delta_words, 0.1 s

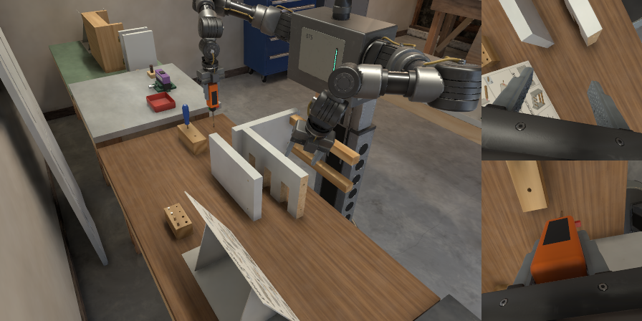R -131 653 1381, 0 100 1, 83 0 55, 42. L 174 593 833, -21 93 31, 95 27 -18, 72. Base. Camera 937, -1 59 81, 100 1 0

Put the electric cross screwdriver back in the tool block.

R right 2 up 2 away 2 tipaway 0 close 10 L right 2 up 1 away 2 tipaway 0 B532500483
